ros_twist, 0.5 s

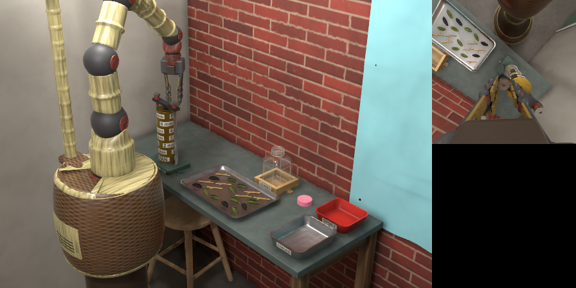R 467 182 1093, 1 1 -100, -62 78 0, 27. Base. Camera -989 -1632 2046, 61 65 -45, 73 -68 0

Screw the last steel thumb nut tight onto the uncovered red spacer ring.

twist: {linear: {x: 0.005, y: 0.004, z: 0.002}, angular: {x: 0.01, y: -0.01, z: 0.00}}
gripper: {position: 0.022}
cmd_vel: {linear: {x: 0.000, y: 0.000}, angular: {z: 0.000}}
